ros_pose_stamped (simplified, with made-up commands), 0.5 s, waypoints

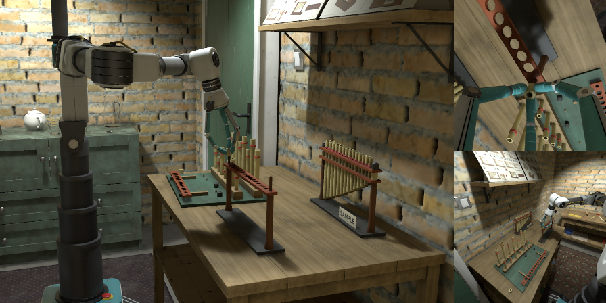R 488 -342 1015, 27 3 -96, -53 84 -12, 13, tips 0 -12 199, 12 7 199, -11 7 199. Base. Camera 66 -1854 1333, 26 94 -20, 96 -26 1
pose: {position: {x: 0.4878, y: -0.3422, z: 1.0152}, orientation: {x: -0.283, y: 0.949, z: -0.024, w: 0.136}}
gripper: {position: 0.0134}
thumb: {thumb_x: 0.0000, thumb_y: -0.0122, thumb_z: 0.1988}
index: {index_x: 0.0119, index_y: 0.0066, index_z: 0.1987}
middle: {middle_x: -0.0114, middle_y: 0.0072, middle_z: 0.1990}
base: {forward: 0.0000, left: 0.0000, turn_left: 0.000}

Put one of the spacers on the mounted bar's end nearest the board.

pose: {position: {x: 0.4884, y: -0.3426, z: 1.0004}, orientation: {x: -0.283, y: 0.949, z: -0.024, w: 0.136}}
gripper: {position: 0.0000}
thumb: {thumb_x: 0.0000, thumb_y: -0.0048, thumb_z: 0.1965}
index: {index_x: 0.0014, index_y: 0.0010, index_z: 0.1946}
middle: {middle_x: -0.0005, middle_y: -0.0003, middle_z: 0.1950}
base: {forward: 0.0001, left: 0.0000, turn_left: 0.000}
